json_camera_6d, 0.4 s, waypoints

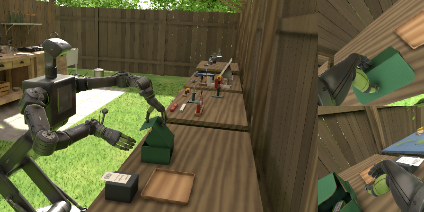R -135 176 1569, 84 43 34, 37 1 -93, 31, tips 15 24 124, 21 69 125, 4 69 125, -12 70 122, -28 72 109. L -23 92 1735, -19 94 27, -97 -22 9, 66, tips 15 -7 124, 21 -88 126, 4 -87 125, -12 -83 122, -28 -84 110. Base. Camera 1514, 5 -97 -25
{"right": {"position": [-0.135, 0.176, 1.569], "rotation": [0.399, -0.904, 0.153, 0.369, 0.006, -0.929], "gripper": 0.031, "thumb": [0.015, 0.024, 0.124], "index": [0.021, 0.069, 0.125], "middle": [0.004, 0.069, 0.125], "ring": [-0.012, 0.070, 0.122], "little": [-0.028, 0.072, 0.109]}, "left": {"position": [-0.023, 0.092, 1.735], "rotation": [-0.143, 0.245, -0.959, -0.971, -0.223, 0.088], "gripper": 0.066, "thumb": [0.015, -0.007, 0.124], "index": [0.021, -0.088, 0.126], "middle": [0.004, -0.087, 0.125], "ring": [-0.012, -0.083, 0.122], "little": [-0.028, -0.084, 0.110]}, "base": [0.000, 0.000, 0.000]}

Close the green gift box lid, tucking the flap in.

{"right": {"position": [-0.183, 0.192, 1.501], "rotation": [0.399, -0.737, 0.545, 0.576, -0.260, -0.774], "gripper": 0.031, "thumb": [0.015, 0.023, 0.124], "index": [0.021, 0.069, 0.125], "middle": [0.004, 0.069, 0.125], "ring": [-0.012, 0.070, 0.122], "little": [-0.028, 0.072, 0.109]}, "left": {"position": [-0.027, 0.106, 1.739], "rotation": [-0.141, 0.245, -0.959, -0.987, 0.041, 0.156], "gripper": 0.042, "thumb": [0.015, -0.016, 0.124], "index": [0.021, -0.082, 0.126], "middle": [0.004, -0.082, 0.125], "ring": [-0.012, -0.080, 0.122], "little": [-0.028, -0.082, 0.110]}, "base": [0.000, 0.000, 0.000]}
